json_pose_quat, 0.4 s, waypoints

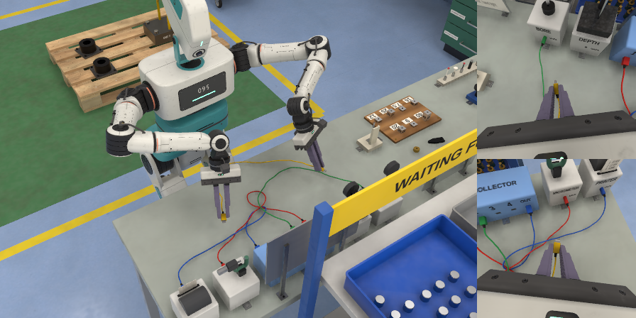R 525 -181 92, 36 -21 -91, -49 -87 1, 17. L 552 225 93, 39 15 -91, 37 -93 0, 11. Base. Camera 1410 -738 1412, -57 40 -71, 59 81 -1
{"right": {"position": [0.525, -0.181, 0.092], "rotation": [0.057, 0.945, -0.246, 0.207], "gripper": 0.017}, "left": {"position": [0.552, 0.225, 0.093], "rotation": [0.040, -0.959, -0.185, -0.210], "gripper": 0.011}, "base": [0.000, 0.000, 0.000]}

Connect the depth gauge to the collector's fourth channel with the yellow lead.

{"right": {"position": [0.620, -0.104, 0.068], "rotation": [0.010, 0.976, -0.051, 0.213], "gripper": 0.000}, "left": {"position": [0.640, 0.179, 0.066], "rotation": [-0.002, -0.977, 0.013, -0.215], "gripper": 0.000}}
